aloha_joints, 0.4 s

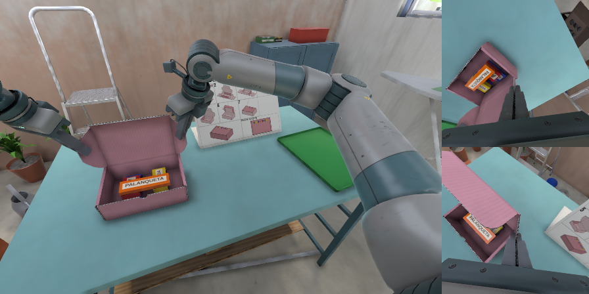R joints 95 34 -77 107 -97 84 40, 655 -89 978, 35 24 -90, 55 -84 -2, 2. L joints 83 42 -59 104 82 -93 21, 667 186 980, 33 -27 -91, 62 78 -1, 2. Torso joints 574. Base. Head -21 37. Camera 134 -30 1315, 74 -28 -61, -35 -94 0
[1.446, 0.731, -1.035, 1.823, 1.432, -1.619, 0.364, 0.02, 1.655, 0.602, -1.347, 1.861, -1.696, 1.461, 0.693, 0.02, 0.574, 0.000, 0.000, 0.000, -0.360, 0.650]

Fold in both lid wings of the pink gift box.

[1.503, 0.586, -1.120, 1.817, 1.218, -1.777, 1.010, 0.00, 1.706, 0.424, -1.421, 1.762, -1.831, 1.628, 1.273, 0.00, 0.574, 0.000, 0.000, 0.000, -0.360, 0.650]
